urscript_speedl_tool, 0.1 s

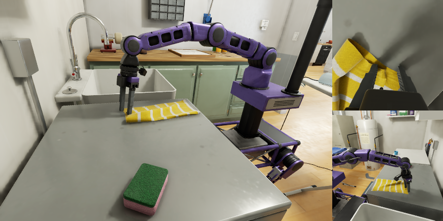R -147 304 616, -11 98 -14, -77 1 64, 37. Camera 319, 2 44 90, 100 -5 0

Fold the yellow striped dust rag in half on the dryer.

speedl(in_tool([0.002, 0.000, -0.015, 0.00, 0.00, 0.00]), a=5)
rq_move(137)
